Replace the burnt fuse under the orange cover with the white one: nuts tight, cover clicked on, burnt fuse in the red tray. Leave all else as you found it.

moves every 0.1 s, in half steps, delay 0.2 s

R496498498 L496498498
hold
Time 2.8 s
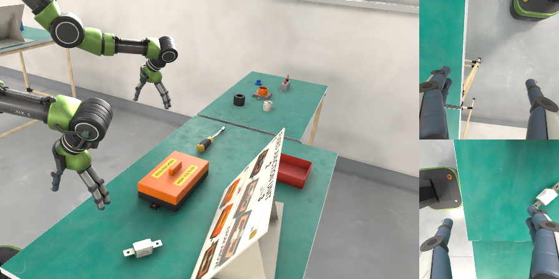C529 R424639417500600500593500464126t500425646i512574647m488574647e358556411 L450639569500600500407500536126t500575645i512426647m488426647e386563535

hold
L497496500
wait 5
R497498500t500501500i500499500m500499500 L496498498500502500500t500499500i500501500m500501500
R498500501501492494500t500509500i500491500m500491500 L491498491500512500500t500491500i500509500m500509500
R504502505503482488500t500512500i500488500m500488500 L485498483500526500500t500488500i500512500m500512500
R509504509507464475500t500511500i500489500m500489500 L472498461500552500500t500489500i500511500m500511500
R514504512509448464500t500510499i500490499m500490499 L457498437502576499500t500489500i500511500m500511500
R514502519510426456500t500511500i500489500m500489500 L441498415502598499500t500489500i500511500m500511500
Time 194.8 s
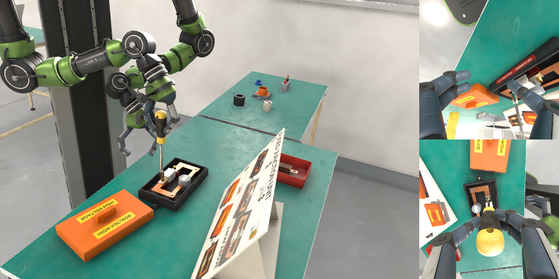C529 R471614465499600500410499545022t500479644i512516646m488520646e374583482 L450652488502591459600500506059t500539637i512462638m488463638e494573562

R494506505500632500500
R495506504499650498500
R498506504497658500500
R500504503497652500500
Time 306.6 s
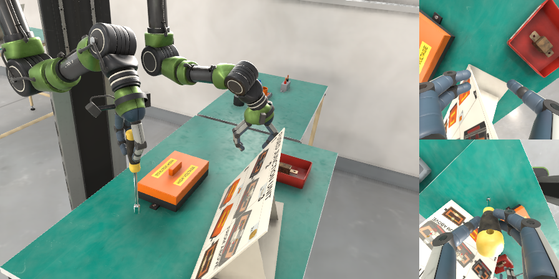C529 R461600410500600500445500584022t500479645i512515646m488520646e385580469 L546633476496600499599504516059t500539637i512462638m488462638e465583531

L670482513503452493500
L669482511504456495500
L666480511502460496500
L650480510502468496500
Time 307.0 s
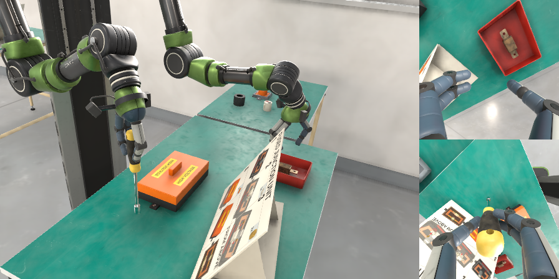C529 R461600410500600500445500584022t500479645i512515646m488520646e385580469 L574631478498600499590503543059t500539637i512462638m488462638e486578518

L630482510500474497500
L596486507500482497500
L565490505
L532492504
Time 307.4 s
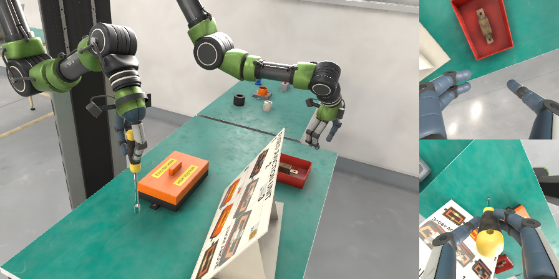C529 R462600410500600500445500584022t500479645i512515646m488520646e385580469 L600628480499600500580501560059t500539637i512462638m488462638e509566509

L511494502500498497500
hold
hold
hold
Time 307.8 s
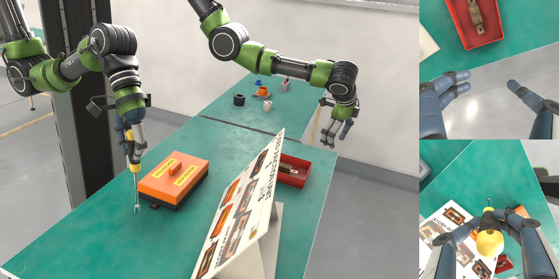C529 R461600410500600500445500584022t500479645i512515646m488520646e385580469 L609627480499600500577501564059t500539637i512462638m488462638e518559507

hold
B499504503
B495514510
B490527519
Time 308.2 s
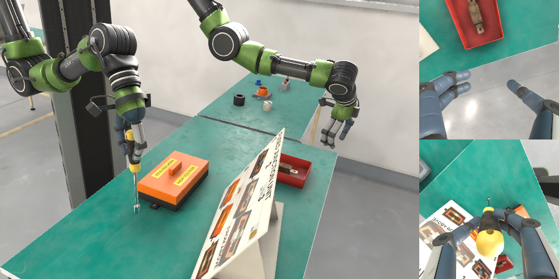C529 R461600410500600500445500584022t500479645i512515646m488520646e385580469 L609627480500600500577500564059t500539637i512462638m488462638e518559507

B486538527
B485544531
B485543530
B488535524
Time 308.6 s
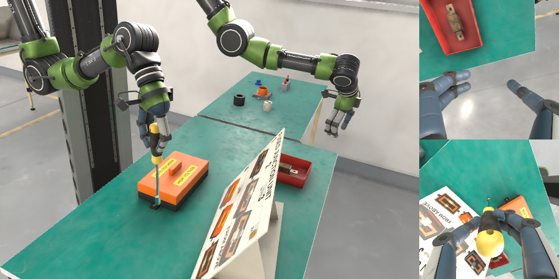C529 R476601423501600500440500580022t500479645i512515646m488520646e395580476 L619627502500600500573499569059t500539637i512462638m488462638e526559521

B493521515
hold
Rt500526489i500480491
hold
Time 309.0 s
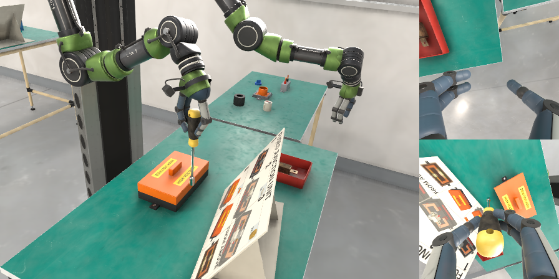C529 R494600440499600499435501576022t500479645i512515646m488520646e410580487 L632628528499600499568501573059t500539637i512462638m488462638e536559541

hold
hold
hold
hold
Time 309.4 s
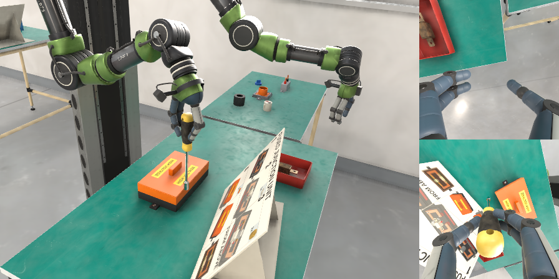C529 R491601436501600500436500577022t500479645i512515646m488520646e409580486 L629627524500600500569499573059t500539637i512462638m488462638e536559540

hold
hold
hold
hold
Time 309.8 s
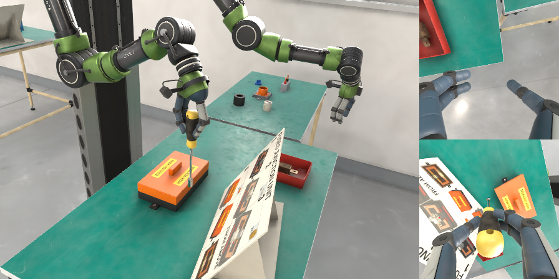C529 R493600439500600499435500576022t500479645i512515646m488520646e410580487 L630628526500600500568500573059t500539637i512462638m488462638e537559541

hold
hold
R498498518
R496500535
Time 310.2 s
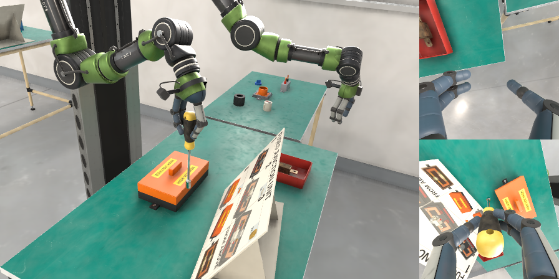C529 R492600437500600500436500577022t500479645i512515646m488520646e409580487 L630627525500600500568500573059t500539637i512462638m488462638e536559541

R492500570500498500500
R492502605500496500500 L493496497
R492502639500492500500 L494496499
R493502658502490499500
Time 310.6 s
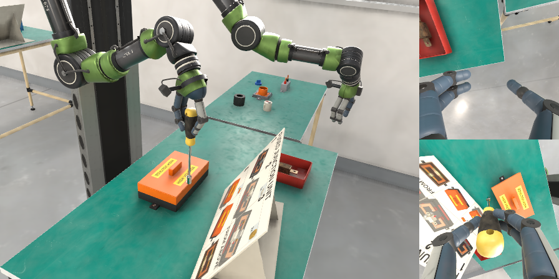C529 R492601445500600499435501576022t500479645i512515646m488520646e408580489 L630627526500600500568500573059t500539637i512462638m488462638e536559541

R493502668502490499500
R493504671503490500500
R493504671503488500500
R491504669501488502500
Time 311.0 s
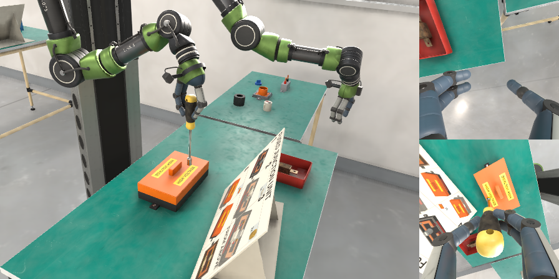C529 R492601470501600499431501573022t500479645i512515646m488520646e402582495 L630627526500600500568500573059t500539637i512462638m488462638e536559541

R491504669503486500500
R493502671503486500500
R494504672503486500500
R494502672503486500500
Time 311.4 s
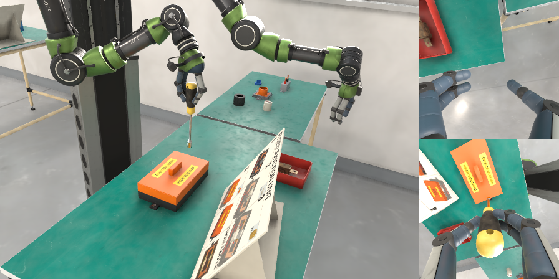C529 R491602498500600500426500568022t500479645i512515646m488520646e399582500 L630627525500600500568500573059t500539637i512462638m488462638e536559541

R494504672502486499500
R492504673503486500500
R494502672503486500500
R498502672503486500500
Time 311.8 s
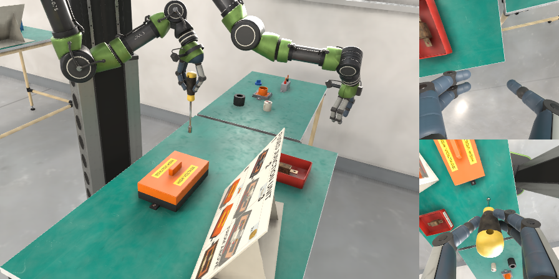C529 R490603526500600500421501561022t500479645i512515646m488520646e402582505 L630627525500600500568500573059t500539637i512462638m488462638e536559541

R524502663503486500500
R556504649503486500500
R595502624503488500500
R623502601502488499500
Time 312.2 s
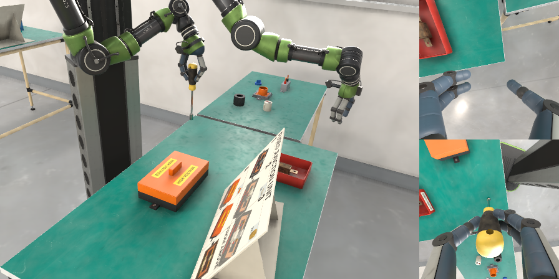C529 R492604554500600500416500555022t500479645i512515646m488520646e409579515 L630627525500600500568500573059t500539637i512462638m488462638e536559541

R637508581502490499500
R637518566502490499500
R616540552502492499500
R589562537502494499500
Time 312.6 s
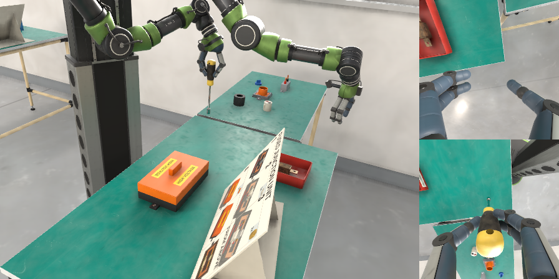C529 R511605571499600500413499549022t500479645i512515646m488520646e426569528 L630627526500600500568500573059t500539637i512462638m488462638e536559541

R551578520502496499500
R525580507503496498500
R507572500
R500560497
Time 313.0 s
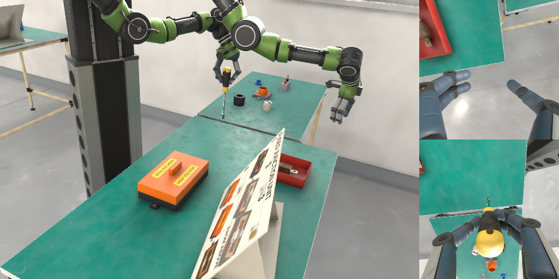C529 R525616578499600500411499546022t500479645i512515646m488520646e439558536 L630627525500600500568500573059t500539637i512462638m488462638e536559541

R499544498
R499528498
R497514500
hold
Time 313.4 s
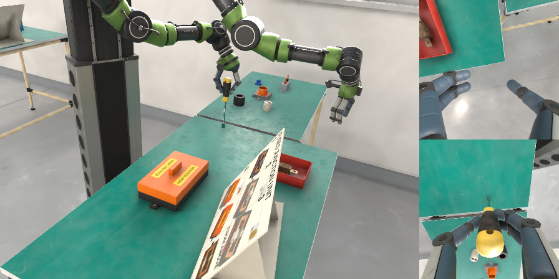C529 R526626577499600501411499545022t500479645i512515646m488520646e440557536 L630627525500600500568500573059t500539637i512462638m488462638e536559541

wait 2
Rt500521492i500484494m500479491
R497500500t500515495i500489496m500484494
Rt500511497i500492497m500488495
Rt500509498i500495498m500490497
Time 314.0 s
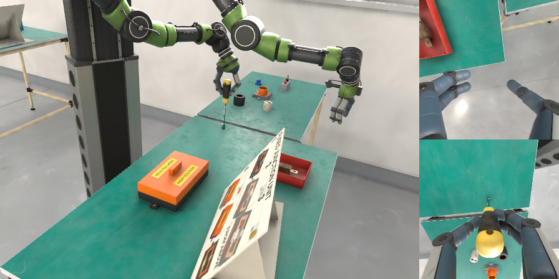C529 R526627577500600502411499545022t500478645i512515646m488520645e440557536 L630627525500600500568500573059t500539637i512462638m488462638e536559541

R491500491497500500500t500507498i500496499m500493498
R486500481t500506498i500497499m500494498
R477502465497500500500t500506499m500495499
R470504448t500505499i500498499m500496499
R461510432
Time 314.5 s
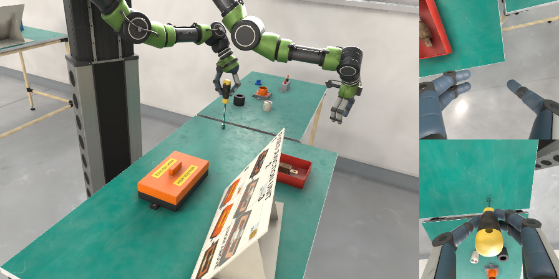C529 R525627576500600501411500545024t500477645i512516646m488520646e439558535 L630627526500600500568500573059t500539637i512462638m488462638e536559541

R455518421m500497500
R453528415t500504499
R453538415
R455548417i500498499
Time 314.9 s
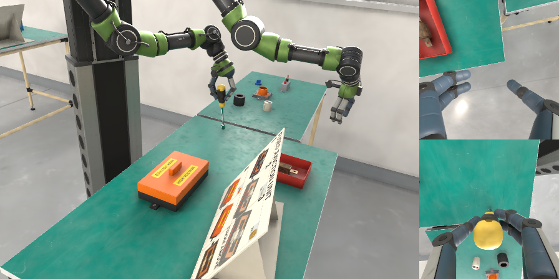C529 R520629565500600501411500545025t500477646i512517646m488521646e432566528 L630627525500600500568500573059t500539637i512462638m488462638e536559541

R457556423
R460566428
R463574435m500497499
R467582445
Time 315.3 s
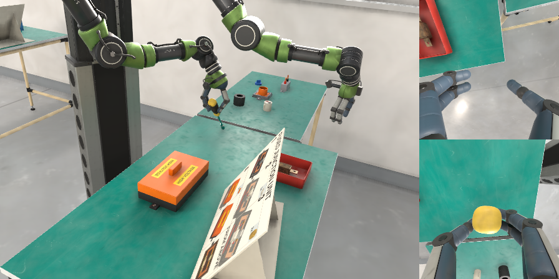C529 R513637551500600501411500545025t500477646i512518646m488521646e422574519 L630627525500600500568500573059t500539637i512462638m488462638e536559541

R472586454i500496499m500498500
R479586464
R483584473
R487578482
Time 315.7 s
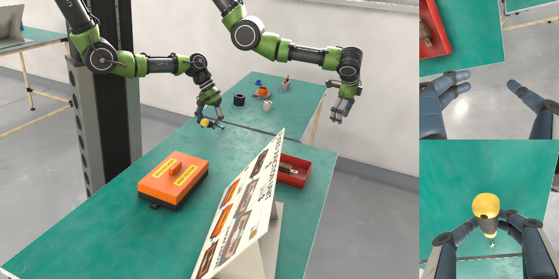C529 R508650542500600500411500545025t500477646i512519647m488521646e416577513 L630627525500600500568500573059t500539637i512462638m488462638e536559541

R489568488
R493552493
R495538496t500503499i500496499
Rt500501500i500499500m500501500
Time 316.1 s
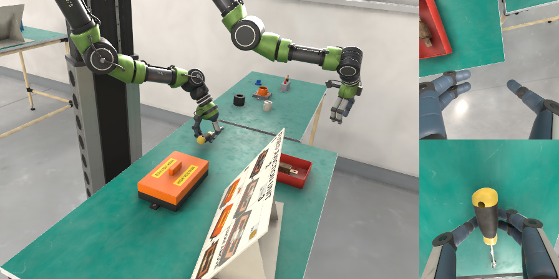C529 R507663539500600500411500545025t500478646i512519647m488520646e417577513 L630627525500600500568500573059t500539637i512462638m488462638e536559541

Rt500499500i500501500
R497502500t500497500i500502500m500503500
Rt500496500i500503500m500504500
Rt500495500i500504500m500505500
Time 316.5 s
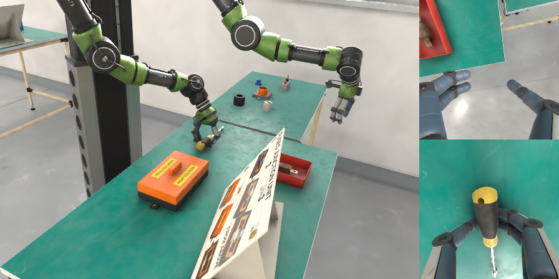C529 R506667539500600500411500545027t500477646i512520647m488520646e418576513 L630627525500600500568500573059t500539637i512462638m488462638e536559541

Rt500488499i500515499m500512500
Rt500491500i500513499
Ri500509499
Ri500503500
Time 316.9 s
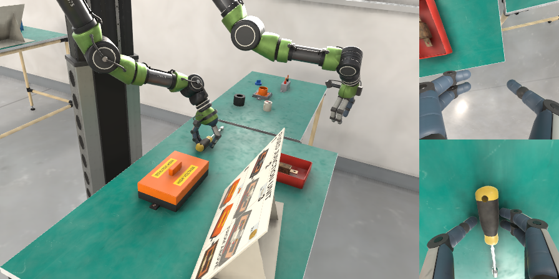C529 R506667539500600500411500545044t500468645i512529647m488529646e419576513 L630627525500600500568500573059t500539637i512462638m488462638e536559541

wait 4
R496498498
hold
hold
hold
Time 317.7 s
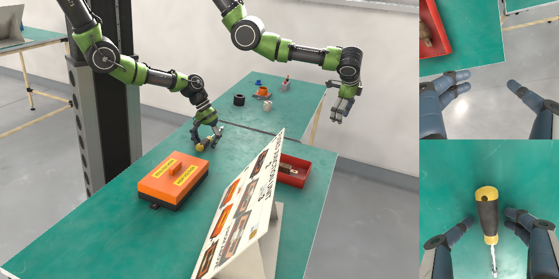C529 R506667538500600500411500545053t500465646i512535647m488534646e418576513 L630627525500600500568500573059t500539637i512462638m488462638e536559541

R496482501
R496460501
R494422499500502500500
R488388497500504500500
R459370488500508500500
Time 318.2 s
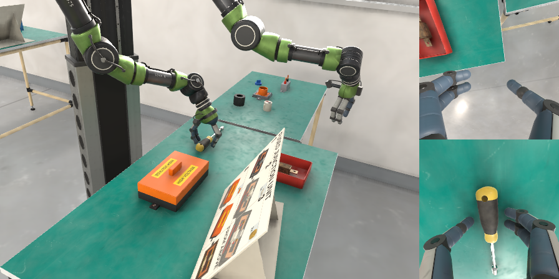C529 R506665538500600500411500545053t500464646i512535647m488534646e417577513 L630627525500600500568500573059t500539637i512462638m488462638e536559541

R426370479498510501500
R400392471498510501500
R395418467498510501500
R410446471
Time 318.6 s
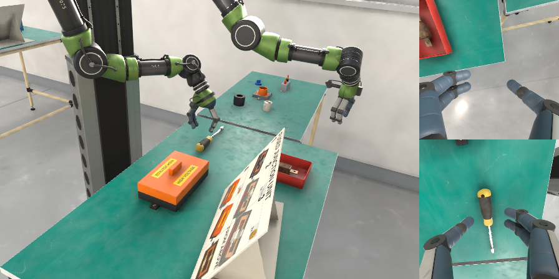C529 R501646537500600500413500549053t500464646i512535647m488534646e407580509 L630627525500600500568500573059t500539637i512462638m488462638e536559541

R436466480
R463482490
hold
hold
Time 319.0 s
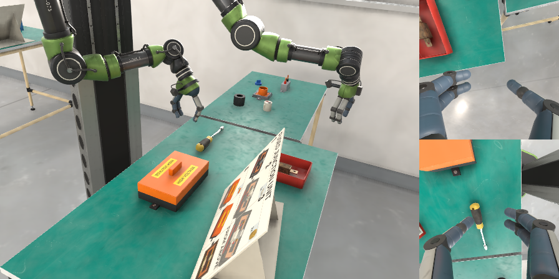C529 R487635532501600500415501552053t500464646i512535647m488534646e394583502 L630627525500600500568500573059t500539637i512462638m488462638e536559541

hold
hold
hold
hold
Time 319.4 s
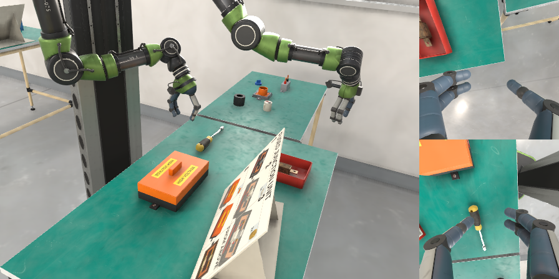C529 R485634531500600500415500552053t500464646i512535647m488534646e393583502 L630627526500600500568500573059t500539637i512462638m488462638e537559541

hold
hold
hold
hold
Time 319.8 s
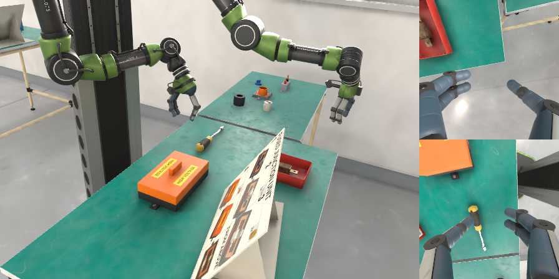C529 R485634531500600500415500552053t500464646i512535647m488534646e393583502 L630627525500600500568500573059t500539637i512462638m488462638e536559541

hold
hold
hold
hold
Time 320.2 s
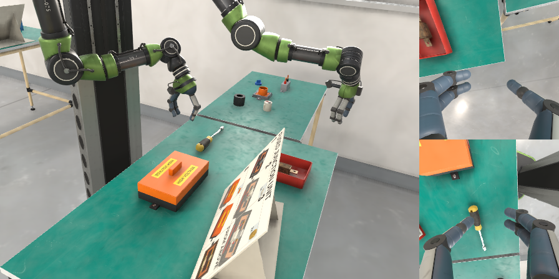C529 R485634531500600500415500552053t500464646i512535647m488534646e393583502 L630627525500600500568500573059t500539637i512462638m488462638e536559541

done
